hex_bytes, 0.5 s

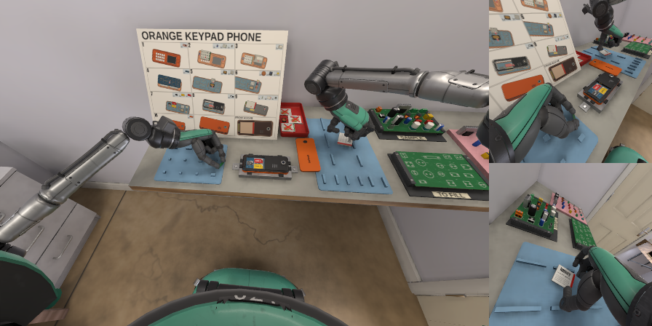R 320 402 405, 17 98 2, 90 -15 -41, 27, tips 16 18 106, 16 77 107, 6 43 75, -10 40 66, -22 39 60. L -76 410 314, 51 80 -32, -53 1 -85, 5, tips 15 -29 124, 17 -54 125, 6 -44 67, -10 -41 60, -22 -40 54. Base. Head 5 46. Camera 429, -1 80 59, 100 1 0

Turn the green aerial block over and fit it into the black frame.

800800800800800800B6E8008008008008008008008008008008008008008008008148097DF8057817E2FFF800800800800800800800800800800800800800800800800800800800800
